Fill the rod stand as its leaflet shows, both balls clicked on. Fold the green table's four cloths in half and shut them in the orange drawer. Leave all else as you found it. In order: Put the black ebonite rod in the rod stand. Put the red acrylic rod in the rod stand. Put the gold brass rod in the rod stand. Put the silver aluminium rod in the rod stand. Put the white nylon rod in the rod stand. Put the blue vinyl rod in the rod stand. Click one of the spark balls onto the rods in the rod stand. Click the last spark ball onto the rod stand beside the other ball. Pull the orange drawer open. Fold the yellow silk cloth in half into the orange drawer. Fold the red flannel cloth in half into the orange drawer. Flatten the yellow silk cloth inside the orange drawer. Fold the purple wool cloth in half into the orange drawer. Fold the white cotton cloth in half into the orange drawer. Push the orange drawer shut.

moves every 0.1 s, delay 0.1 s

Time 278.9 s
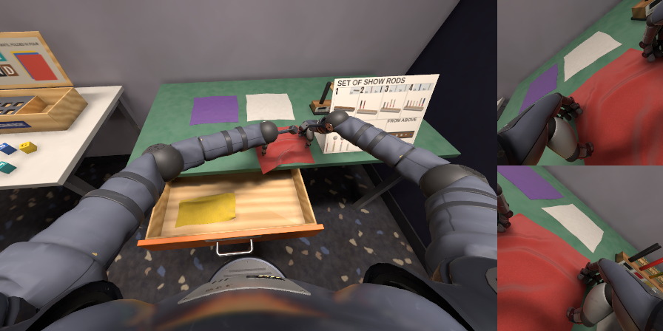C554 R565638387496600501483498599056t515512624i521582625m504582625r488583621l473585609e611579294 L514639376502600503520502402056t515489624i521418625m504418625r488417622l473415609e448580310 E497554

R500509500 L500508500
L500505500
hold
L500505500499500500500
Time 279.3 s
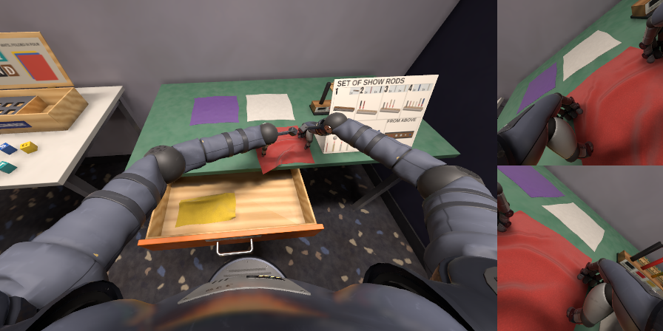C554 R565640388497600501483498599056t515512624i521582625m504582625r488583621l473585609e611580295 L515640376502600503520502402056t514488624i521418625m504417625r488417622l473415609e449581310 E497554

hold
Lt501501501
Rt500504500i500496500m500496500r500496500l500494500 Lt501497501i500504500m500504500r500504500l500505500
Rt500512500i500488500m500488500r500488500l500487500 Lt501489500i500512500m500512500r500512500l500513500
Ri500488500r500488500l500487500 Lt501489500i500512500m500512500r500512500l500512500
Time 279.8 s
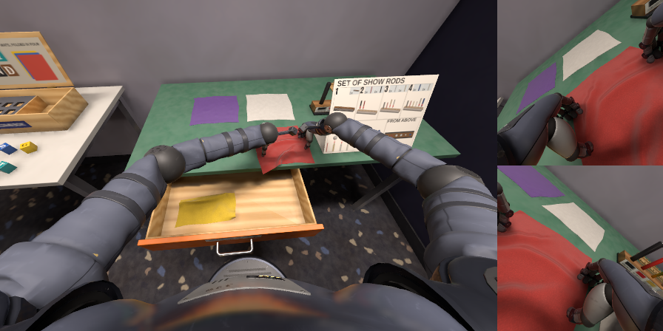C554 R565640388497600501483498599055t515512624i521581625m504581625r488582621l473583609e611580295 L515640376502600502519502402055t514488625i521418625m504418625r488418622l473416609e449581310 E497554

Rt500501500i500496500m500496500r500494500l500496500 Lt501489500i500510500m500512500l500505500
Rt501515498i500496499m500499499r500496500l500498500 Lt501488498i500504499m500503499r500504500l500503500
R500505502t502527494i500490497m500496498r500497500l500498500 Lt503475494i500510497m500506498r500505500l500504500
Rt503536491i499485496m500493498 L498506502t504465489i499515495m501508497r500505500l500505500
